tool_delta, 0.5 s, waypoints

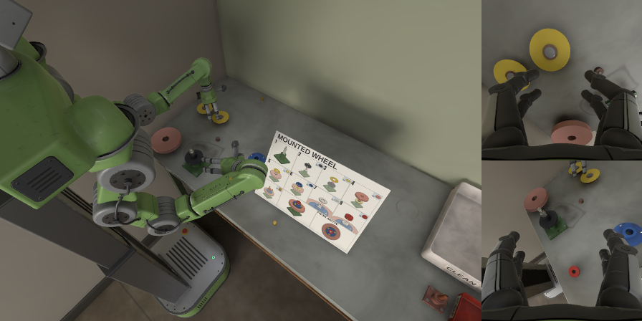R -137 828 568, -47 63 63, 88 33 33, 126, tips 18 -74 147, 18 74 147, -18 74 147, -18 -74 147. L -219 920 929, -1 100 -1, 29 -1 -96, 70, tips 19 43 147, 18 -43 147, -18 -43 147, -18 43 147. Base. Camera 1017, -7 82 57, 100 8 0

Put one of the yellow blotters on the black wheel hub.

R500500500500500500500 L540473528501502496501t500500500i500500500m500500500r500500500 B500500500
